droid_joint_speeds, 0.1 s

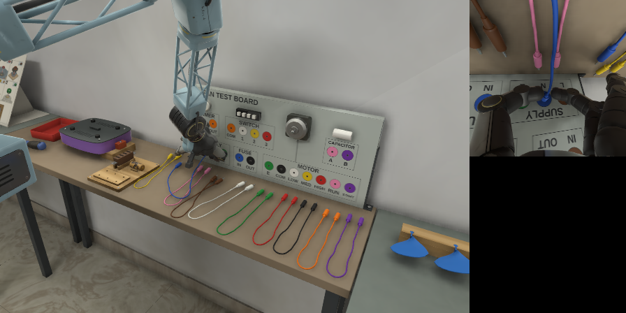R joints 39 66 29 107 0 -24 -120, 824 -140 51, 67 8 -74, 3 99 13, 11, tips 0 -19 157, 30 112 167, 0 16 159, -30 115 165. Torso joints 645. Camera -172 -590 601, 84 29 -45, 34 -94 2

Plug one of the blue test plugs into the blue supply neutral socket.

[0.03, 0.01, 0.04, 0.05, 0.06, -0.04, -0.09, 0.83, 0.000, -0.016, 0.002, 0.000, 0.007, -0.015, 0.000, -0.014, 0.001, 0.000, 0.019, -0.021, 0.014]
